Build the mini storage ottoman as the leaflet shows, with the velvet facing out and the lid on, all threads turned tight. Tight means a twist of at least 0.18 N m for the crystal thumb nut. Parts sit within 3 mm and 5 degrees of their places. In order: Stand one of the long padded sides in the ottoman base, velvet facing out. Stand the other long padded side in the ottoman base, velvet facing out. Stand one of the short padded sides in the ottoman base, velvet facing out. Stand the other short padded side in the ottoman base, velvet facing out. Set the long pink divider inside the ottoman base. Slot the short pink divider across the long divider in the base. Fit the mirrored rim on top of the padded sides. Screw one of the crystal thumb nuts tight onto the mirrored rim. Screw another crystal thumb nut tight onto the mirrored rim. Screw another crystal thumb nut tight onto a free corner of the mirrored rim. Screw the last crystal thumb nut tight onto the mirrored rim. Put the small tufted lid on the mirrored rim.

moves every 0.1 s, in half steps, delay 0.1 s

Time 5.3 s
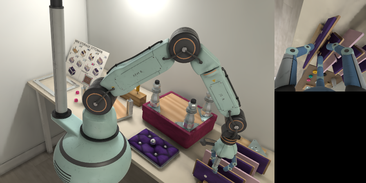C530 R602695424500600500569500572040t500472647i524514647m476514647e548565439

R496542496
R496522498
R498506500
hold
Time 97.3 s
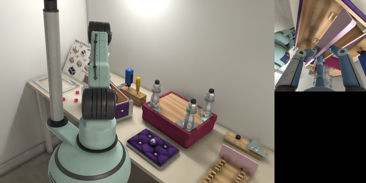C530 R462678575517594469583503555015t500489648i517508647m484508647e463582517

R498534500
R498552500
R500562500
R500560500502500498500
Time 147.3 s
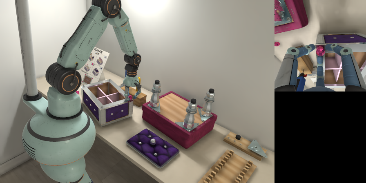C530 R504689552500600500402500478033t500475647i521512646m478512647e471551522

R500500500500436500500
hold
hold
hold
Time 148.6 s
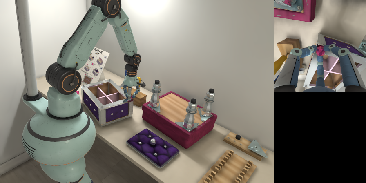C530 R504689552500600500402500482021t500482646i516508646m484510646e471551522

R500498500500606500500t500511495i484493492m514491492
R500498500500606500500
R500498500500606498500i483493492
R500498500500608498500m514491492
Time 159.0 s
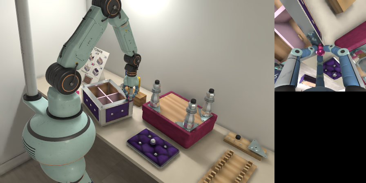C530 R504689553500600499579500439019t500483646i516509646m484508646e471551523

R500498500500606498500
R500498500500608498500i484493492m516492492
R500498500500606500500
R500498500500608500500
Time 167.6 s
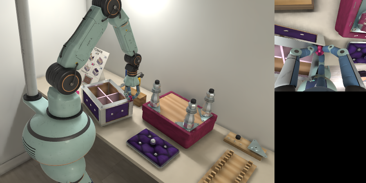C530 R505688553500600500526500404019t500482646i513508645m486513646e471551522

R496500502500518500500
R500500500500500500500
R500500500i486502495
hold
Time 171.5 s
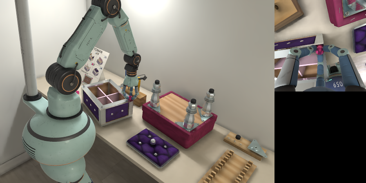C530 R504688552500600500489500401021t500480646i515509646m485510646e471551522

R504500502500488500500t500495500i504502500m497501500
R502502502500458500500m497500499
R500502500500426500500t500498500
R500500500500414500500
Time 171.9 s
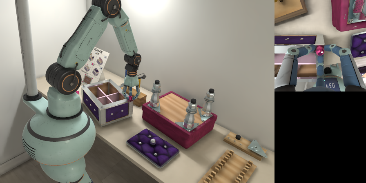C530 R505689553501600500521500402030t500475646i519511646m481511646e471551522

R500500500500418500500
R500500500500448500500
R500500500500482500500i502501500m499501500
Rm498501501
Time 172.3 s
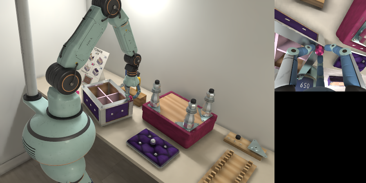C530 R505688553501600500557500418030t500475646i519511646m480511646e471551522

Ri502501501
Rt500505501i497498501m503499501
R498500500500502500500t500509500m503498500
R498500502500506500500t500505500i495498500m504498500
R498500502500506500500t500501500i495497500m504497500
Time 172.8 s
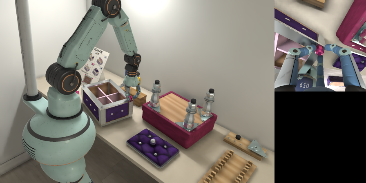C530 R505688553501600500556500417025t500481647i518510647m482511647e471551522

R500500500500506500500t500502499i498499499m501499499
R500500500500508500500t500506498i494496497m506496497
R500500500500508500500t500510496i490495494m510493494
R500500500500512500500t500512495i488493493m513492493
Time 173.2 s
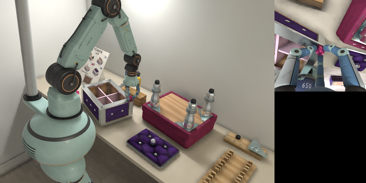C530 R504689553501600500551500414021t500482647i516509646m483511646e471551522

R500498500500518500500i488494494
R500498500500522500500t500510495m511491494
R500498500500522500500
R500498500500522500500t500511495i486495493m512488493
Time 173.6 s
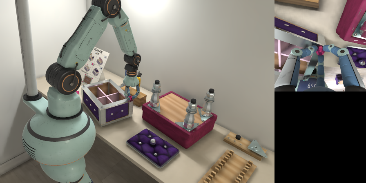C530 R504689553501600500539500408020t500483646i516507646m485512646e471551522

R500498500500522500500t500513494i483494492m513486492
R500498500500522500500t500514493i481494490m514484490
R500498500500520500500i481495490
R500498500500516500500m513483490
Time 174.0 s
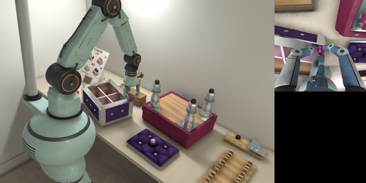C530 R504689553500600500524500403019t500483646i516506646m486513646e471551522

R500498500500512500500i480497490m513482490
R500498500500508500500
R500498500500508500500i479498490m512481490
R500498500500508500500
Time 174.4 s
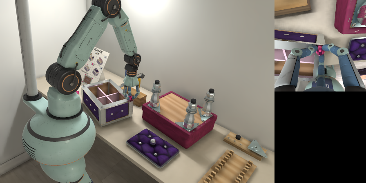C530 R504689553500600500516500401019t500483646i516505646m486513646e471551522

R500498500500508500500i479499490m512480489
R500498500500508500500
R500498500500508500500i478500490m514485490
R500500500500498500500
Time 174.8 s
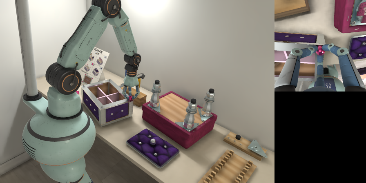C530 R504689553500600500512500401019t500484646i516505646m483509646e471551522

hold
Ri478501490
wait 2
R500498498t500508497i488497495m509491495
Rt500501499i497500499m502498499
R500496500t500498500i501501500m499501500
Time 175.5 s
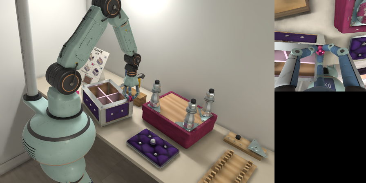C530 R504688553500600500514500401020t500483646i517505646m483509646e471551522

R500492500t500497500i502503500m497502500
R498476500500498500500t500492500i506505500m493504500
R492462501500494500500t500490500i508507500m491505500
R479460508500482498500i506506500m495503500
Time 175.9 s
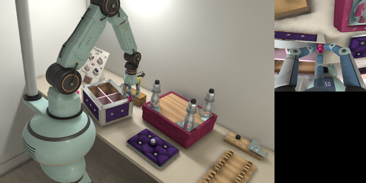C530 R504684553500600500515500401034t500475646i522510646m477513646e468548520

R465466513498470498500
R450480518498458500500
R442494521498450500500
R436500525498442498500
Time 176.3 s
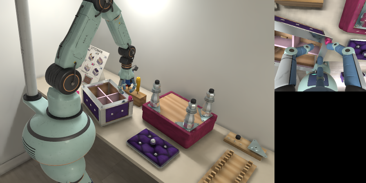C530 R494679557502600499544498410041t500471646i525514646m475514646e461544519

R431500526498440498500i500501501
R431500526498440500500
R430500524498440500500
R430500524498440500500m500500501
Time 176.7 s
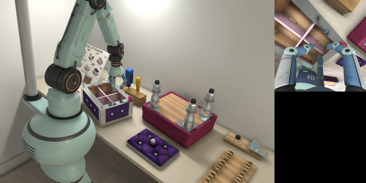C530 R478679562504600499580496440042t500471646i526515647m475514646e453543522

R431500526498440500500
R430500526498438500500
R430500526496438500500
R431500526496440500500
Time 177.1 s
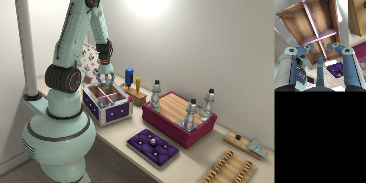C530 R463679568506600498598494483042t500471646i526515647m475514647e446542525

R431500526496440500500
R432500524496440500500
R432500524496440500500
R430500526496440500500
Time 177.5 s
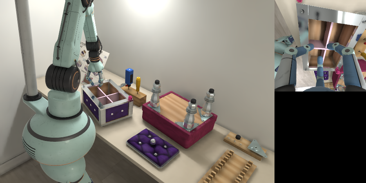C530 R448679574508600498595493529042t500471646i526515647m475514647e438543528

R430500526494440499500
R431500526494440499500
R431500526494440499500
R430500524494440499500
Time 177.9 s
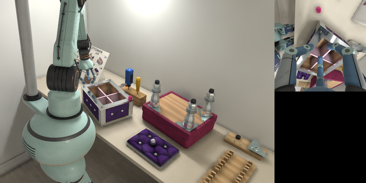C530 R432679580510599498572494569042t500471646i526515647m475514647e430545532

R430500524494440499500
R433500526494442499500
R438502525494446499500
R446512519494454499500
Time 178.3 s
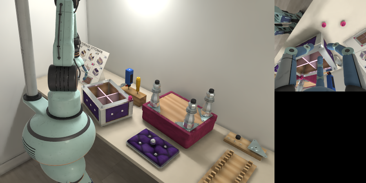C530 R417679585512599498535498594042t500471646i526515647m475514647e422547535

R456528516494462499500
R473552510496476502500
R486574505498486502500
R494588501
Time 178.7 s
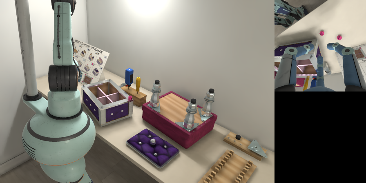C530 R411690588513599497514501599042t500471646i526515647m475514647e417555544

R498590502
R500574500
R500548500
R500524498
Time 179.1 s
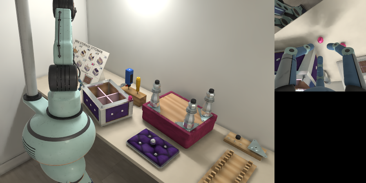C530 R410706588513599497514502599042t500471646i526515647m475514647e414566553

hold
hold
R502500500
hold
R500500500
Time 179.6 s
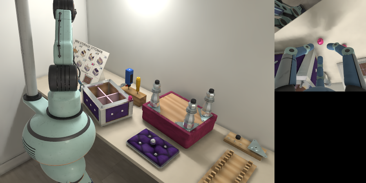C530 R410707588512599497514501599042t500471646i526515647m475514647e414566553

R500510500
R500526498
R502542498502498500500
R504552498
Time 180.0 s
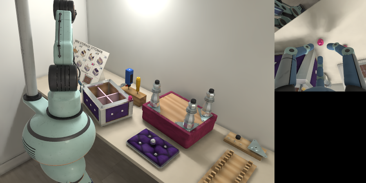C530 R410711588513599497514501599042t500471646i526515647m475514647e414570556

R506550499
R504540498
R502526500
hold
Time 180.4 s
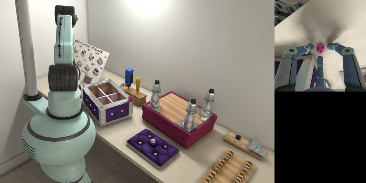C530 R412721587513599498513501599042t500471646i526515647m475514647e413577560

hold
hold
Rt500505501i494497500m506497500
Rt500511501i489494500m511494500
Rt500512500i489494499m511494499
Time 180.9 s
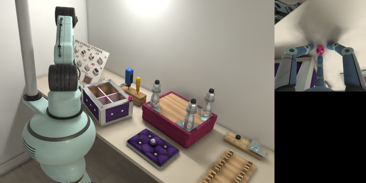C530 R412721587513599498513500599036t500474647i523513647m477513647e413577560

Rt500504499i495497498m505497498
Rt500507496i490494495m510494495
Rt500511494i485491492m516491491
Rt500513494i484491491m517490491
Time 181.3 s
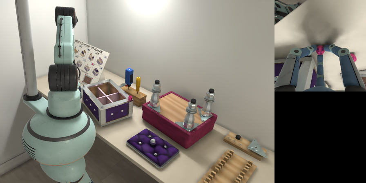C530 R412721587513599498513500599021t500481646i516509646m484509646e413577560

Ri484491492
hold
Ri484492492
hold
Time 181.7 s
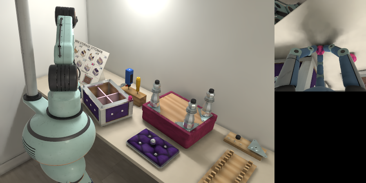C530 R412721587513599498513500599020t500482646i516509646m485509646e413577560

R500496500
R500476500
R500450500
R500418498
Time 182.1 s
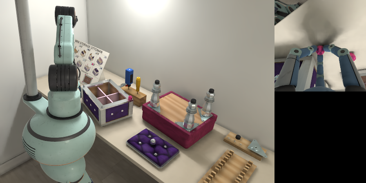C530 R412718587512599498513500599020t500482646i516509646m484509646e414572558

R500392500
R500382500
R502386500498498498500
R508402501498492500500
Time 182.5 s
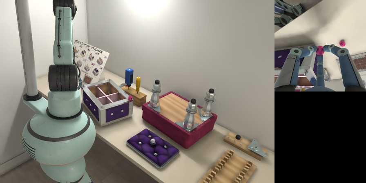C530 R412694587512599499513500599020t500482646i516509646m484509646e417555544

R514420505498484502500
R527450510496472502500
R537478515496460502500
R546492520496446504500
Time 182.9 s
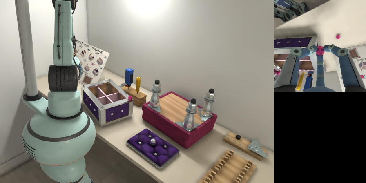C530 R416679589511599499496502600020t500482646i516509646m484509646e422549537

R552498523496438504500
R558500523496432504500
R558502521496432502500
R556500521498432502500
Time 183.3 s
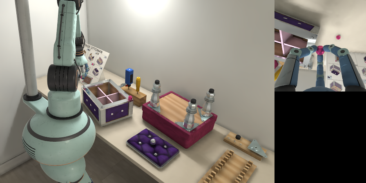C530 R428679593508600500451504587020t500482646i516509646m484509646e429549538

R558500523498430502500
R558500523498430502500
R558500523500430502500
R556500521500432502500
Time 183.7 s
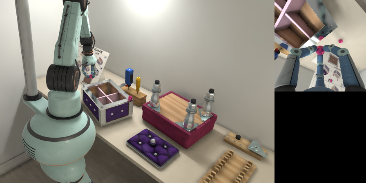C530 R440679599505600503414503550020t500482646i516509646m484509646e436551539

R556500521500432500500
R556500523502432500500
R556500523502432500500
R556500521502432500500
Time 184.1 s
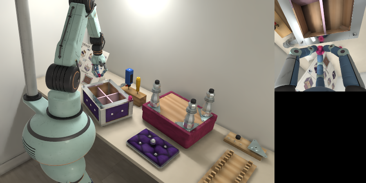C530 R453679603502600505400502501020t500482646i516509646m484509646e443553541

R556498521502432500500
R550500520502440498500
R541504518502452498500
R529514511502466498500
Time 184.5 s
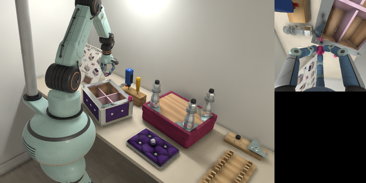C530 R465679608499600507411502455020t500482646i516509646m484509646e449557543

R516524505502480500500
R508518503
R502506500
hold
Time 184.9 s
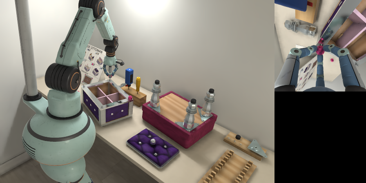C530 R468683609498600507417502444020t500482646i516509646m484509646e451559545

hold
hold
R498504500
R498508500500500502500
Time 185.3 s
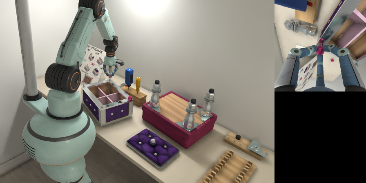C530 R468683609498600508417502444020t500482646i516509646m484509646e451559545

R498510500498500504500
R498510500498498504500
R498510500
R498508500500500502500
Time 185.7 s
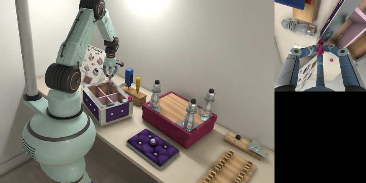C530 R467685609496600506418500443020t500482646i516509646m484509646e452561546

R500508500m515490492
R500508500
R500508500
R500506500
